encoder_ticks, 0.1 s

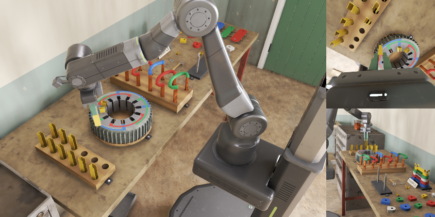R joints -38 37 76 -6 71 -7, 523 250 179, 0 -12 -99, 73 -68 8, 13. Torso joints 431. Base. Camera -65 776 891, 37 -64 -67, -84 -54 5
1619,2471,2914,1983,2855,1972,13,431,0,0,2048

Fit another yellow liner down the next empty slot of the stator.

1641,2447,2973,1930,2805,1744,10,431,0,0,2048
